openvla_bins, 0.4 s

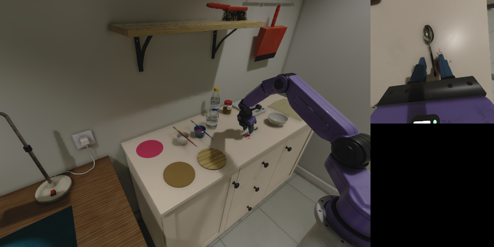R 382 36 1052, 35 62 70, 56 46 -69, 32. Camera 646, 0 -83 -55

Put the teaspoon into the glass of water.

129 136 134 128 128 128 18
